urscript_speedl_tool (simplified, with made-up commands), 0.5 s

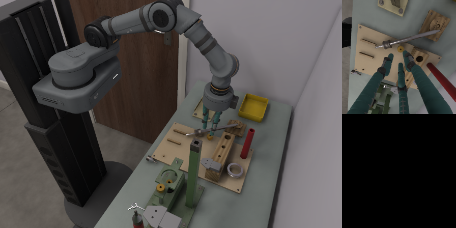R 159 720 692, -3 100 5, 80 -1 60, 34. Base. Camera 805, 0 68 73, 100 0 0

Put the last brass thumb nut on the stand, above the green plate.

speedl(in_tool([0.006, 0.018, 0.054, 0.01, 0.01, -0.12]), a=5)
rq_move(188)
set_base([0.000, 0.000, 0.000])
